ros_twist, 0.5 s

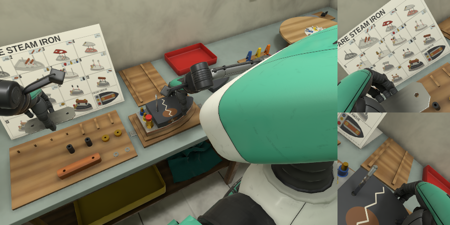R 501 -130 67, 0 0 -100, 98 -21 0, 78, tips 14 1 125, 24 96 125, 6 92 125, -10 40 62, -21 40 56. L 580 250 200, -2 -9 -100, -98 20 0, 47, tips 15 -16 124, 21 -78 125, 5 -78 125, -13 -78 122, -28 -75 109. Base. Camera 73 240 655, 53 -40 -75, -63 -78 -2

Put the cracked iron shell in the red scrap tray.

right_twist: {linear: {x: -0.001, y: 0.000, z: 0.040}, angular: {x: 0.00, y: 0.00, z: 0.00}}
right_gripper: {position: 0.063}
right_thumb: {thumb_x: 0.000, thumb_y: 0.000, thumb_z: 0.000}
right_index: {index_x: 0.000, index_y: 0.000, index_z: 0.000}
right_middle: {middle_x: 0.000, middle_y: 0.000, middle_z: 0.000}
right_ring: {ring_x: 0.000, ring_y: 0.002, ring_z: -0.005}
right_little: {little_x: -0.002, little_y: 0.001, little_z: -0.004}
left_twist: {linear: {x: 0.000, y: 0.000, z: 0.000}, angular: {x: 0.00, y: 0.00, z: 0.00}}
left_gripper: {position: 0.032}
left_thumb: {thumb_x: 0.000, thumb_y: 0.000, thumb_z: 0.000}
left_index: {index_x: 0.000, index_y: 0.000, index_z: 0.000}
left_middle: {middle_x: 0.000, middle_y: 0.000, middle_z: 0.000}
left_ring: {ring_x: 0.000, ring_y: 0.000, ring_z: 0.000}
left_little: {little_x: 0.000, little_y: 0.000, little_z: 0.000}
cmd_vel: {linear: {x: 0.000, y: 0.000}, angular: {z: 0.000}}
